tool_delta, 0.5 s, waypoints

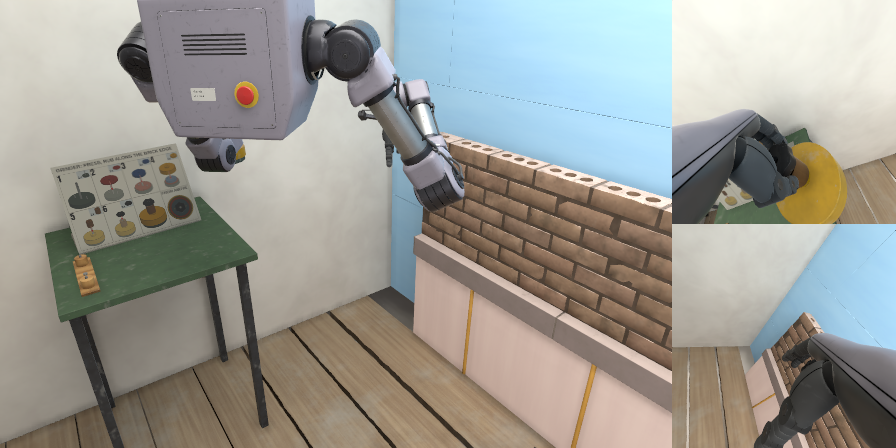R 150 449 1365, 2 100 3, 26 -4 97, 96, tips 15 -12 123, 26 105 124, 5 106 125, -16 106 122, -40 102 103. L -397 428 1618, 1 100 0, 71 -1 -70, 30, tips 15 -26 123, 23 -70 125, 5 -71 125, -12 -63 121, -32 -65 109. Base. Camera 1607, -2 44 90, 100 4 0

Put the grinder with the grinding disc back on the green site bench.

R500502499500500500500 L502499495500500500485t504464485i498524492m500516494r500504499l500500500 B444464631
